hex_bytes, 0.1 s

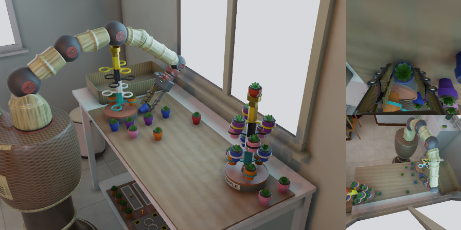R -150 945 1741, -59 77 -25, 58 19 -79, 47. Base. Camera 992, -1 50 87, 100 2 0

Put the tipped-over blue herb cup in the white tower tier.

7E27F87B77E68097C8AB1800800800
